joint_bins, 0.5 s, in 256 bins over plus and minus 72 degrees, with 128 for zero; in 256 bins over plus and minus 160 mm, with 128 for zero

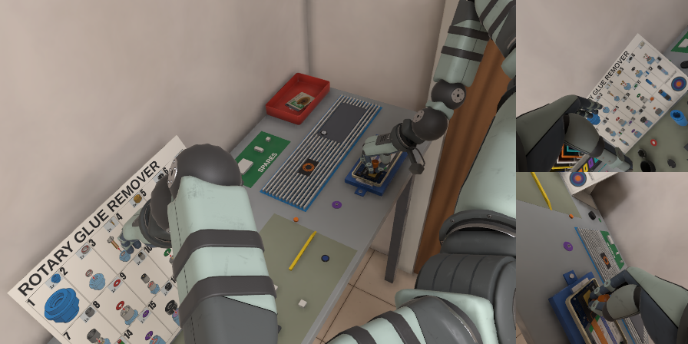R joints 112 55 4 136 -21 53 -84, 365 -264 44, 8 -10 -99, 98 19 6, 0, tips 13 30 104, 20 42 106, 6 43 105, -8 36 47. L joints 147 62 57 121 72 0 -34, 468 293 331, 0 0 -100, -100 0 0, 81, tips 13 10 103, 18 -89 104, 3 -89 105, -11 -90 102. Torso joints 825. Base. Camera 90 513 879, 45 -54 -71, -83 -54 -11

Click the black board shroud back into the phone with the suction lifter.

123 128 130 126 124 128 125 0 128 128 128 128 128 128 128 128 128 128 128 128 128 128 128 128 128 128 128 255 128 128 128 128 128 128 128 128 128 128 128 128 128 128 128 128
